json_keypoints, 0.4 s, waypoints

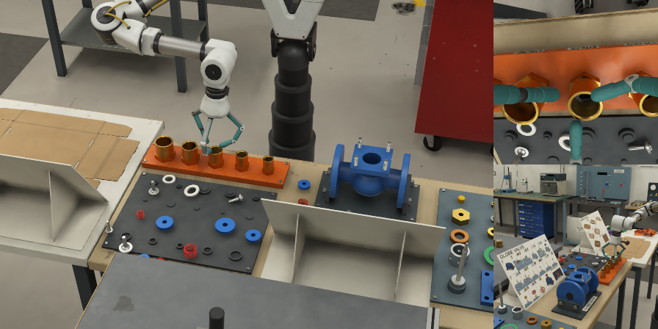R 390 -168 47, 9 -8 -99, 57 82 -1, 39, tips 0 -26 168, 22 13 167, -23 13 167. Base. Camera 2012 364 1445, -74 -19 -65, -24 97 -2
{"arm": {"points": [379.2, -158.7, 165.9, 372.9, -192.1, 47.1, 406.6, -143.6, 46.4], "thumb": [0.0, -26.1, 167.8], "index": [22.0, 12.7, 167.2], "middle": [-22.7, 13.4, 167.2]}, "base": [0.0, 0.0, 0.000]}

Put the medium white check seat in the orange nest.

{"arm": {"points": [384.2, -164.3, 175.1, 373.2, -205.0, 56.6, 416.3, -143.3, 55.3], "thumb": [0.0, -30.1, 167.9], "index": [33.8, 20.7, 171.9], "middle": [-26.7, 15.4, 167.2]}, "base": [0.0, -0.1, 0.000]}
